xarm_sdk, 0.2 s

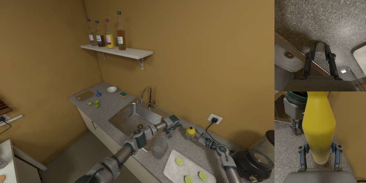R 674 -129 1031, 44 85 -29, 86 -30 42, 58. L 624 15 935, 0 0 -100, -77 -64 0, 28. Base. Camera 74 39 1754, 72 40 -57, 48 -88 0
right.set_servo_cartesian([673.6, -129.3, 1030.8, 124.7, -59.5, 121.9])
right.set_gripper_position(513)
left.set_servo_cartesian([623.8, 14.5, 934.6, -179.8, -0.1, -50.1])
left.set_gripper_position(250)
base.move(0.0, 0.0, 0.0)

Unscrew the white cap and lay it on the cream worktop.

right.set_servo_cartesian([673.3, -129.2, 1031.6, 124.5, -59.5, 122.0])
right.set_gripper_position(393)
left.set_servo_cartesian([624.1, 14.1, 927.8, -179.7, -0.2, -50.0])
left.set_gripper_position(0)
base.move(0.0, 0.2, 0.0)
